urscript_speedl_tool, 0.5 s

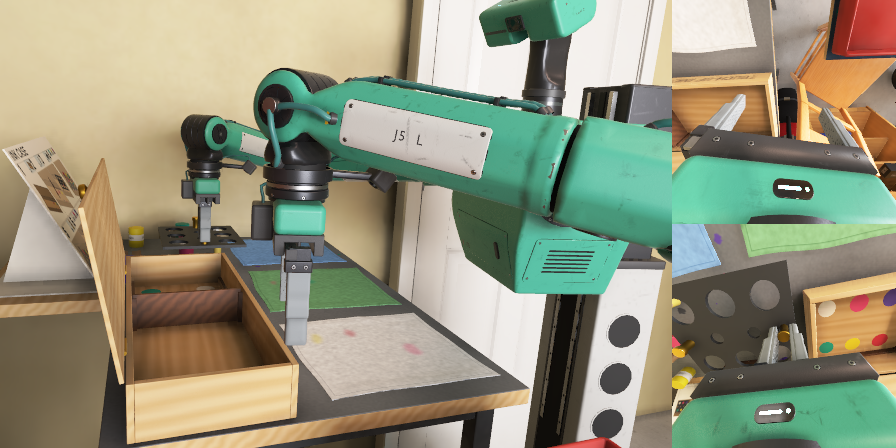R -258 252 1058, 1 100 0, 36 0 -93, 17. L -34 200 526, 0 100 0, 14 0 -99, 110. Base. Camera 351, 1 20 98, 100 -6 0

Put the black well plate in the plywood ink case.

speedl(in_tool([-0.001, 0.000, -0.036, 0.00, 0.00, 0.00]), a=5) # right
rq_move(255) # right
speedl(in_tool([0.000, 0.000, 0.000, 0.00, 0.00, 0.00]), a=5) # left
rq_move(0) # left
set_base([0.000, 0.000, 0.000])
